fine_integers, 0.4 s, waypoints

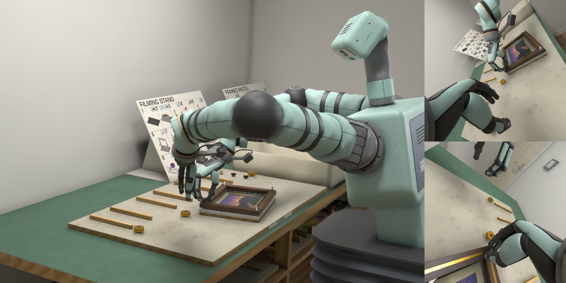R 508 110 65, 0 0 -100, 64 77 0, 10, tips 13 28 104, 18 51 105, 4 52 106. L 455 291 132, 0 0 -100, -65 76 0, 42, tips 13 -12 104, 18 -66 105, 3 -67 105. Base. Camera -305 1499 560, 49 -85 -20, -86 -50 4
50850,11038,6459,-10683,-29538,11,1037,1321,2829,10436,1793,5062,10538,357,5192,10564,45527,29148,13212,10789,-29492,-51,4155,1268,-1235,10412,1788,-6628,10516,336,-6672,10521,0,0,0

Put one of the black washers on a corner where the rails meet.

50819,10996,6308,-10798,-29506,25,0,1319,3198,10331,1743,4814,10399,341,4949,10423,45523,29170,13204,10788,-29493,-63,4157,1278,-1262,10409,1783,-6622,10514,340,-6679,10517,40,-54,-1
